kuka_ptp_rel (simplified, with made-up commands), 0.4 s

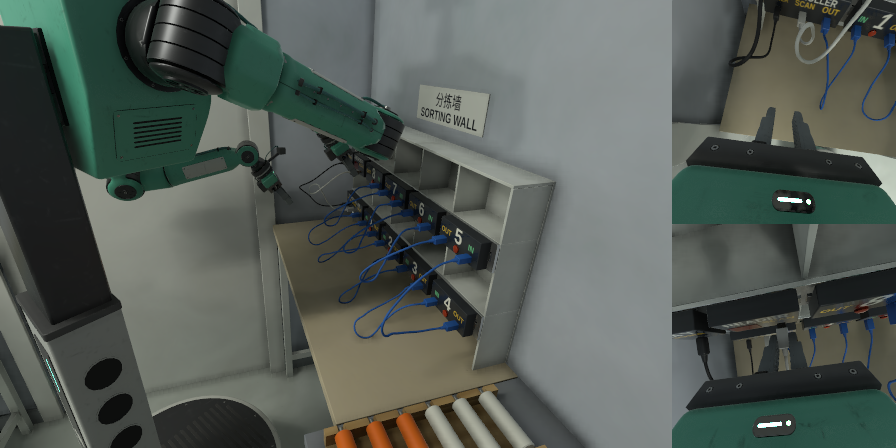R joints 65 14 -80 79 34 -93 98, 702 -66 262, 43 -30 -85, -57 -82 0, 15. L joints 13 23 -34 106 24 -67 5, 568 110 158, 49 -33 -81, -56 -83 0, 26. Torso joints 862. Base. Camera -240 -762 605, 71 57 -42, 63 -77 1

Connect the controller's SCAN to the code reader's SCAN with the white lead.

R: PTP_REL {A1 0.11, A2 0.07, A3 0.21, A4 -0.97, A5 0.10, A6 0.69, A7 -0.79}
R: GRIP(0.0)
L: PTP_REL {A1 0.15, A2 -0.09, A3 -0.03, A4 -0.27, A5 0.06, A6 0.02, A7 -0.07}
